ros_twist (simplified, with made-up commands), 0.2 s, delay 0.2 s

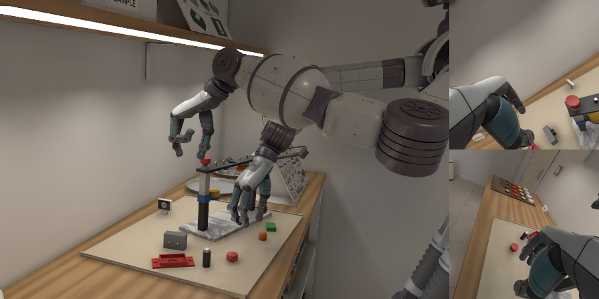R 551 362 918, -2 -1 -100, 52 86 -1, 43, tips 21 26 153, 34 90 154, 9 90 154. L 710 442 1103, 0 1 -100, -100 2 0, 23, tips 22 -27 153, 22 -88 154, 9 -55 93. Base. Camera 304 1468 1327, 28 -94 -19, -95 -30 5

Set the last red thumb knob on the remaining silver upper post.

right_twist: {linear: {x: 0.031, y: 0.160, z: -0.052}, angular: {x: -0.01, y: -0.01, z: -0.55}}
right_gripper: {position: 0.044}
right_thumb: {thumb_x: 0.000, thumb_y: 0.000, thumb_z: 0.000}
right_index: {index_x: 0.000, index_y: 0.000, index_z: 0.000}
right_middle: {middle_x: 0.000, middle_y: 0.000, middle_z: 0.000}
left_twist: {linear: {x: 0.000, y: 0.000, z: 0.000}, angular: {x: 0.00, y: 0.00, z: 0.00}}
left_gripper: {position: 0.023}
left_thumb: {thumb_x: 0.000, thumb_y: 0.000, thumb_z: 0.000}
left_index: {index_x: 0.000, index_y: 0.000, index_z: 0.000}
left_middle: {middle_x: 0.000, middle_y: 0.000, middle_z: 0.000}
cmd_vel: {linear: {x: 0.000, y: 0.000}, angular: {z: 0.00}}
